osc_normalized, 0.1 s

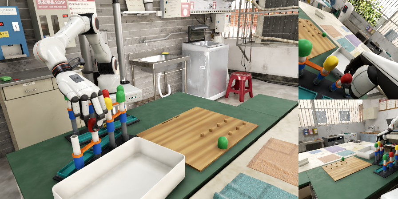R 721 -297 992, 7 1 -100, 91 42 6, 29, tips 22 40 176, 34 91 178, 9 91 178, -14 61 81, -31 59 73. Base. Camera 1417 -451 1317, -82 46 -34, 50 86 -6

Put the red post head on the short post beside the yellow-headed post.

[0.000, 0.000, 0.000, 0.000, 0.000, 0.000, 0.79, 0.000, 0.000, 0.000, 0.000, 0.000, 0.000, 0.000, 0.000, 0.000, 0.000, 0.000, 0.000, 0.000, 0.000, 0.000, 0.000, 0.000, 0.000]
